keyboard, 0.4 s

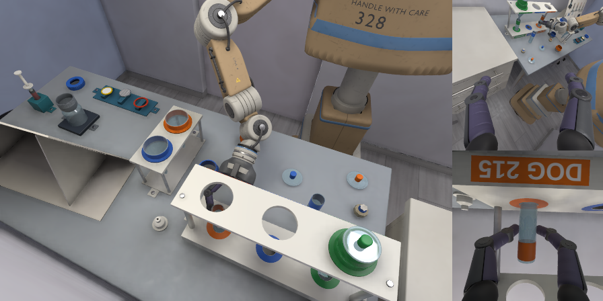R -25 611 252, -39 43 -81, 90 0 -43, 25, tips 0 -21 146, 0 20 146. L 711 330 411, -76 61 -20, -50 -36 79, 126, tips 0 75 146, 0 -74 147. Base. Camera 688, -1 80 59, 100 2 0

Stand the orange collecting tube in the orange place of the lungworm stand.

R> f10 x15
